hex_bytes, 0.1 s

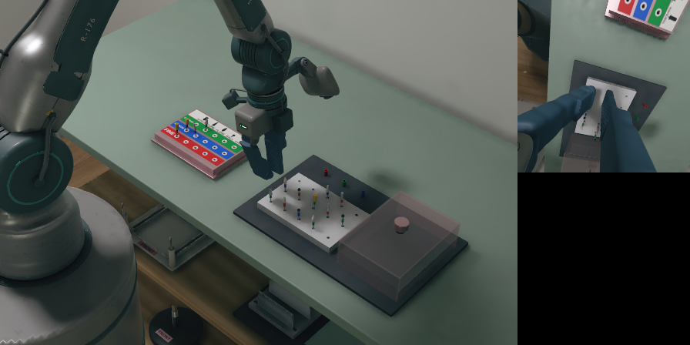R 35 995 1198, 10 99 -3, 68 -4 73, 15. Camera 1081, 1 64 77, 100 -1 0

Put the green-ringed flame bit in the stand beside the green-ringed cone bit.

6DD7D9814813812809D55
